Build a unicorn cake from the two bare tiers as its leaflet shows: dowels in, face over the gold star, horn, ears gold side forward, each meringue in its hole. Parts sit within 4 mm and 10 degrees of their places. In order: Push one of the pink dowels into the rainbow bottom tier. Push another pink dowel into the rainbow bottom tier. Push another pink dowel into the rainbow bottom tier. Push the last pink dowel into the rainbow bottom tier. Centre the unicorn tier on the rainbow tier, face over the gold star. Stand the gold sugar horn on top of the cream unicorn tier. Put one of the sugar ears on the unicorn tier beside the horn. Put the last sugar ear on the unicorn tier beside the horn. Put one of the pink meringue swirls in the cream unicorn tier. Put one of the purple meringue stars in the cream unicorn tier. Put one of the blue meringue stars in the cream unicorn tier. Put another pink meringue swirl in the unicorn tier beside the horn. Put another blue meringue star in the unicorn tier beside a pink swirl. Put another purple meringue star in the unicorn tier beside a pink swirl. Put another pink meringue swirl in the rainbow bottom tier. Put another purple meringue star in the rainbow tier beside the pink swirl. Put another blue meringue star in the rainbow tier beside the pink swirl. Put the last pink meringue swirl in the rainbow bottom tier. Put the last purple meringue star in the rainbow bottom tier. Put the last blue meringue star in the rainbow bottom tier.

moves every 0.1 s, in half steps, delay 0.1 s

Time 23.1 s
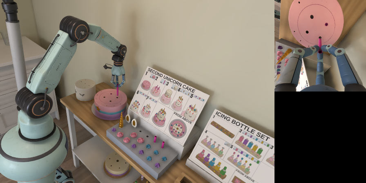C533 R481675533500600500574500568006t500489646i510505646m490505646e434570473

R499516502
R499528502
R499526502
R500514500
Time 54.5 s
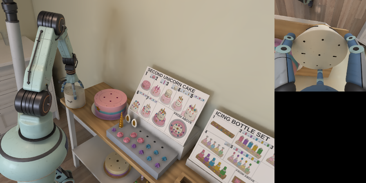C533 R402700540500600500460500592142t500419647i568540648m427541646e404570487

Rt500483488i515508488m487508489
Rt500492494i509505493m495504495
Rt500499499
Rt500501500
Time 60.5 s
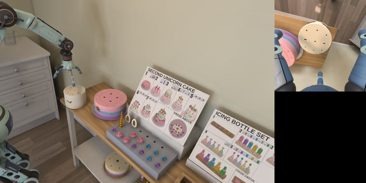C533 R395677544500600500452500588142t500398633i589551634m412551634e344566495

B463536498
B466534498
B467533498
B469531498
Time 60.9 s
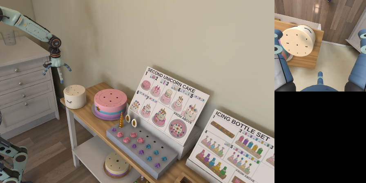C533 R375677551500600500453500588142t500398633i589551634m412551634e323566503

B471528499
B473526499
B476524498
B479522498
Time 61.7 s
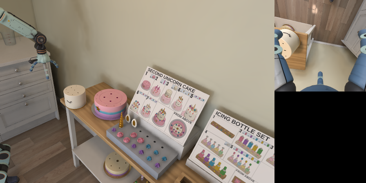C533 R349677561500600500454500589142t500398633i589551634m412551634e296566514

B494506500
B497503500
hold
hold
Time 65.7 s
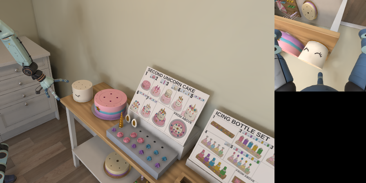C533 R376708543561578512466511594142t500397632i590551633m410552633e309578515

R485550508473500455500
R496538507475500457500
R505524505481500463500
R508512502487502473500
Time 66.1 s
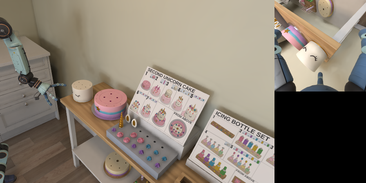C533 R374717544582558500474538589142t500397632i590551633m410552633e312594531

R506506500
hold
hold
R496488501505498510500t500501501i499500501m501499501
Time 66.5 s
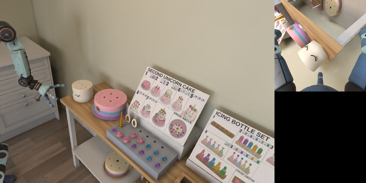C533 R375718544586550497478543587142t500397632i590551633m410552633e314601536

R496474501512498522500t500502502i496498503m504498503
R503456497520498533500t500499500i499500500m501500500
R513448498524498540500t500499500
R523444498524498540500t500500499
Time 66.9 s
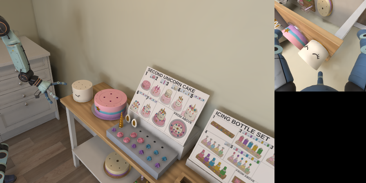C533 R375712544576565504470529591142t500398633i587551634m413551634e311590529

R534444499522496538500t500501500
R540442499519494537500m499500500
R543444502515492534500
R539454503511492528500
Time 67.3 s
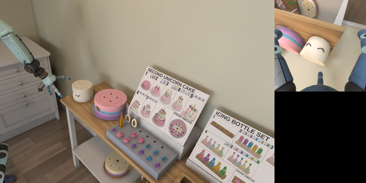C533 R382700544556581517463506593142t500398633i588551634m412551634e307576513

R534464497504494522500
R532468499503494520500
R539464503500492523500
R546458505497488526500
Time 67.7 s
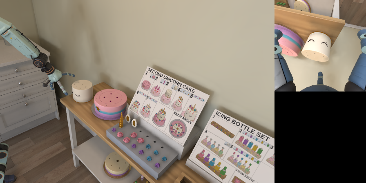C533 R388692544540588523458495590142t500398633i588551634m411551634e308574507

R553456503492486527500
R553460503488486528500
R549466504487486525500
R547472503483488522500
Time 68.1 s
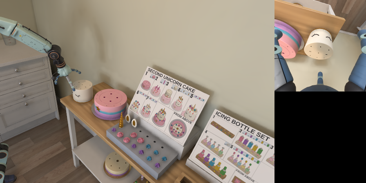C533 R399683544519596520450492586142t500398633i588551634m411551634e314580506

R543480502482490520500
R540486505480494517500
R532494505482496513500
R526502503482496512500
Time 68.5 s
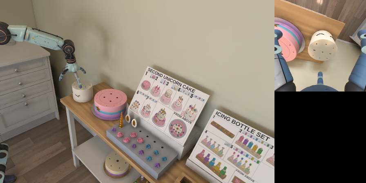C533 R407678545504600507445496584142t500398633i588551634m411551634e325594510

R516504502488498507500
hold
hold
hold
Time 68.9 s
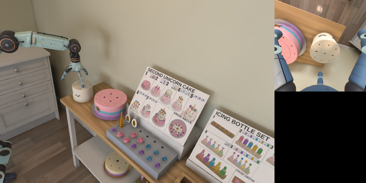C533 R410679544500600500445500583142t500398633i588551634m411551634e330607513

hold
R500502500 B502503500
B507510500
B513519500
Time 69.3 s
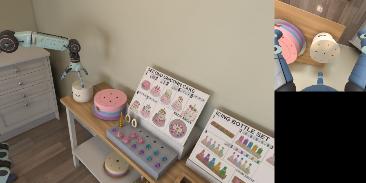C533 R410679545500600500445500583142t500398633i588551634m411551634e330606514

B517525500
B518527500
B516525500
B512519500
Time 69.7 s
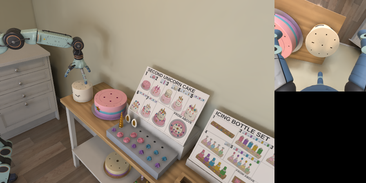C533 R413679558500600500445500583142t500398633i588551634m411551634e332606525

B506510500
R499498496500500500500
hold
hold
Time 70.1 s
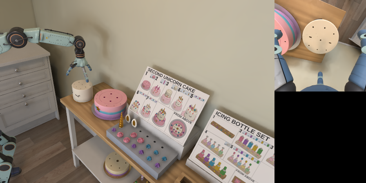C533 R413679563500600500445500583142t500398633i588551634m411551634e333607531

hold
hold
hold
hold
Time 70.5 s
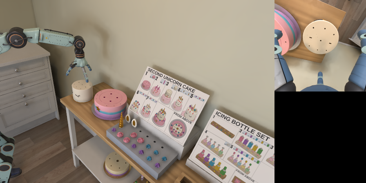C533 R413679562500600500445500583142t500398633i588551634m411551634e333607531

R498524499500498500500t500504503i495497504m505497504
R498550501m508495506
R497568503500498500500t500503503
R499576502500496500500t500503503i496497504
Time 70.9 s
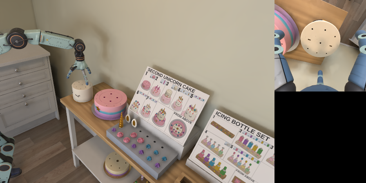C533 R413686563500600500444500583142t500402635i584549637m417548638e333608531

R500568500t500503503
R500552500t500504504i498499502
R500528500t500503501i496498502m505497503
Rt500502501i499500500m501500500
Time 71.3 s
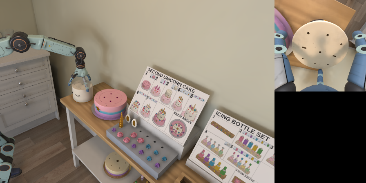C533 R413700563500600500442500582142t500405639i581547640m419546640e335613532

R500500500m499501500
Rt500504503i497498503m502499502
Rt500505503i497498502
Rt500505503i496498503m505497503
Rt500504503i496498503m504498503
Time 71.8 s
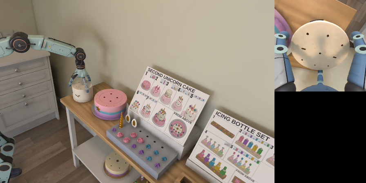C533 R413700563500600500442500582142t500410642i578545642m422545642e335614532

Rm504498503
Rt500503502i496497503
Rt500504502i495497502m505497502
Rt500504502i495497502m505497502
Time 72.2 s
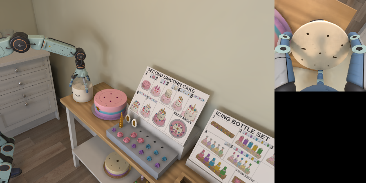C533 R413700563500600500442500582142t500414645i574543645m426543645e335614532

Rt500504501i499500500m501500500
Rt500502500i497498501m502499501
Rt500505501i492495503m508495503
Rt500508503i487492505m513492505
hold
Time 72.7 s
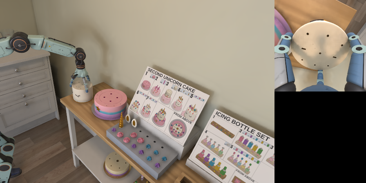C533 R413700563500600500442500582142t500418646i571541646m429541646e335614532

hold
R492500483
R483500464
R474500445500498500500i492494504
R472500438
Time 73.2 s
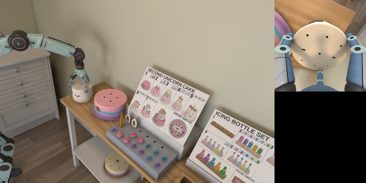C533 R411700560500600500442500582142t500419647i568540647m428541646e335610531

R475500443500498500500
R479500457
R489500474
Ri493496502
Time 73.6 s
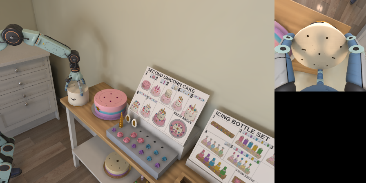C533 R407700549500600500441500581142t500420647i567539648m428541646e332600525

hold
Rt499504501m514491505
R499502496t499504501i493497502
R492502483499498502500t499504501i493498502m513492505
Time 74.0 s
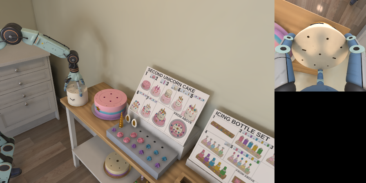C533 R406700548501600500441500581142t500421647i567539648m429541646e331599525

R487502467t499503501
R479500450500498500500t499503501
R475500443500496500500t499503501i495497502
R477500450t498503501i496497501
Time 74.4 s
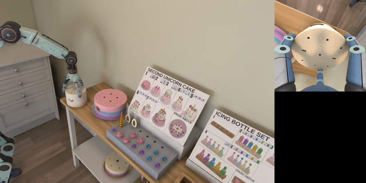C533 R404700543501600500440500580142t500422647i565539648m428541646e330595522

R484502460498498501500t498503501m514493505
R491502474t498502501i497498501
Rt498502500i497499501m515493505
Rt498502500m514492505
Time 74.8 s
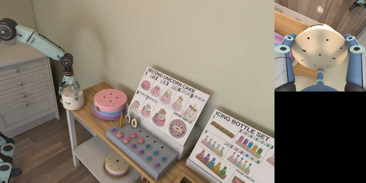C533 R400700535501600500439500579141t500422648i565538648m429541646e329591519

Rt498502500
Rt498502501i497500501m510494504
Rt499501500i499500500m503498501
Rt500499500i501500500m499501500
Rt500497500i503501500m497502499
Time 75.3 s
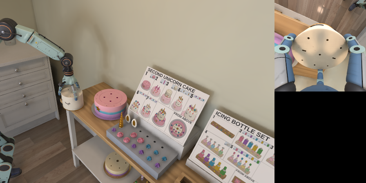C533 R400700535500600500439500579142t500422647i566539648m429541646e329591519

Rt500495499i505502498m496502498
Rt500483491i515508491m487507490
Rt500478486i519511486m482511485
Rm488507490
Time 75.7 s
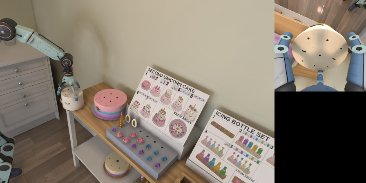C533 R400700534500600500439500579142t500409642i576544643m420546640e329591518

Ri509505493m495503496
Rt500499498
hold
hold
hold
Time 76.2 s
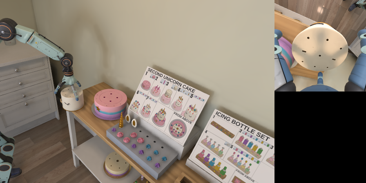C533 R400700535500600500439500579142t500398633i588551634m411551633e329591518

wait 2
R500498500
R500492500
R500474500
R500454500
R501424502500506500500
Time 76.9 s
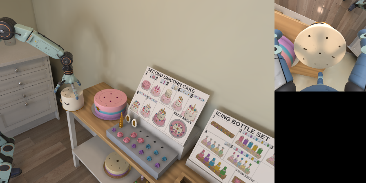C533 R400696535500600500439500579142t500398633i588551634m411551633e328590518

R505404505500512500500
R504418507500516500500
R504444507499516502500
R503474505501510502500
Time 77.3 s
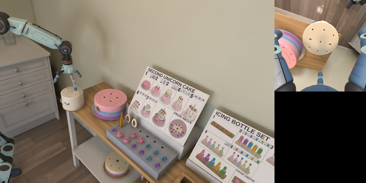C533 R401679536501600500446501584142t500398633i588551634m411551633e323583517

hold
R500500500500500500500
R500500500
R500500500501500498500t500499499i501501499m499500499
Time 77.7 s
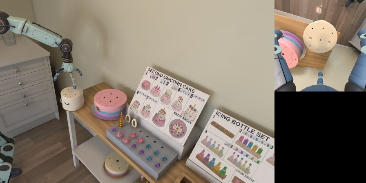C533 R401677536500600500449500586142t500398633i588551634m411551633e322583517

R491504495505502489500
R478510490510506480500
R462520489514508473500
R453532491515510469500
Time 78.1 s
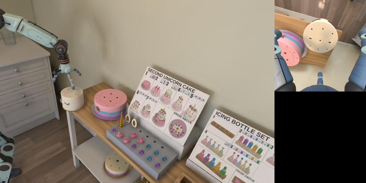C533 R398678535510599505451501587142t500397632i589552633m411551633e318578516

R452542494511510468500
R451548498509508469500
R450554500506508471500
R450556500504508470500
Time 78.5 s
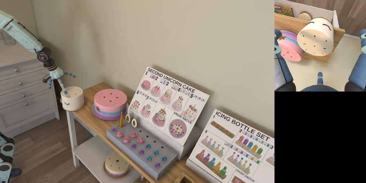C533 R388688534534593511458504591142t500397632i589552633m411551633e308569514

R452558501501506469500
R454560501498504470500
R458560502494502469500
R459558505492500469500
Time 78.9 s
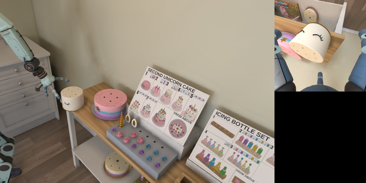C533 R379701535554584510463513592142t500397632i589552633m411551633e308569517

R463556506490498468500
R469556506488496468500
R480550505487496465500
R488544505486496463500
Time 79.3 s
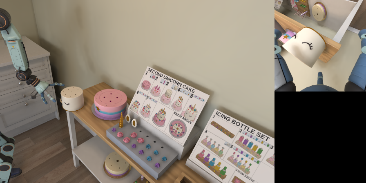C533 R372713535572569505467529590142t500397632i589552633m411551633e317581527

R501530504487496465500
R508518502492498469500
R508508500497500480500
hold
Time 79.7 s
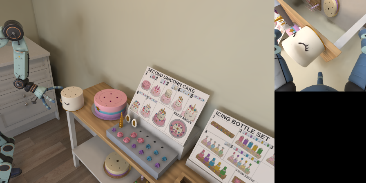C533 R372718536586551501473543586142t500397632i589552633m411551633e326599538

hold
hold
R523504500
R546506501
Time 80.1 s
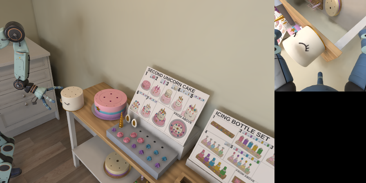C533 R373718536587550501474543586142t500397632i589552633m411551633e327601539

R565510500
R571512500
R572512496
R564508493
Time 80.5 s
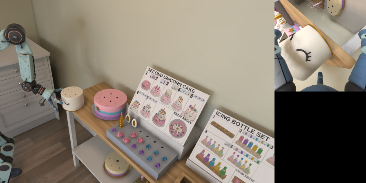C533 R387720536587550501474543586142t500397632i589552633m411551633e330602534

R545504482
R525502470
R517500461
R516502459
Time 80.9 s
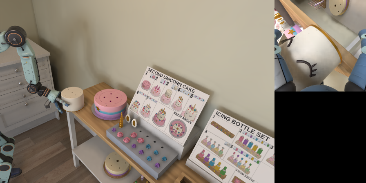C533 R396721532587550502473544586142t500397632i589552633m411553633e333604529

R516502459m499498500
R513500460
R514500466m499497500
R513500477
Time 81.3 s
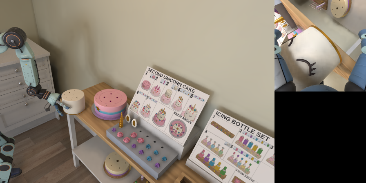C533 R399721524587549502473544586142t500397632i589552633m411554632e335604522

R508500494
R503500511m498497500
R501500513
Rm499500500
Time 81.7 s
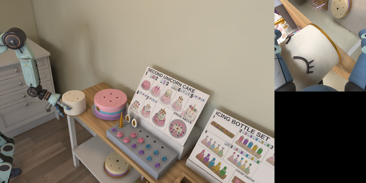C533 R400721524587550501474544586142t500397632i589552633m410550633e335604521

R499500502m501502500
hold
Rt500505504i495496504m506498503
Rt500511509i489493509m511494508
Rt500510508m510494508
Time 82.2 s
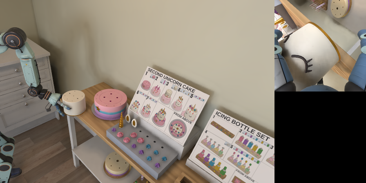C533 R400721524587550501474543586142t500400634i587550635m413550635e335604522

Rt500510508i489494509m510495508
Rt500497497i489494506m499501499
Ri488493504
Ri488493502
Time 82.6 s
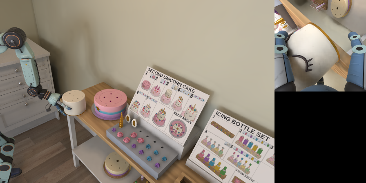C533 R400721524587550501474543586142t500405639i573542645m419548639e335604522

Rt500498499i488493501
Ri489494500
Ri490494500
Ri490494500
